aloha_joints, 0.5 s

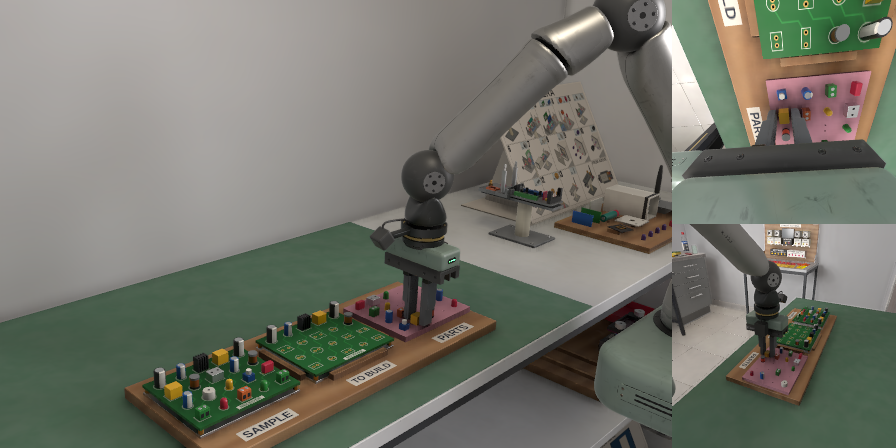R joints -41 27 10 110 -7 44 -35, 351 362 894, 0 0 -100, 100 0 0, 20. Torso joints 477. Camera -306 1200 1397, 67 -67 -32, -70 -72 3
[-0.719, 0.463, 0.176, 1.921, -0.115, 0.768, -0.611, 0.19, 0.477]

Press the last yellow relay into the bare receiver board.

[-0.717, 0.454, 0.178, 1.918, -0.113, 0.780, -0.613, 0.00, 0.477]
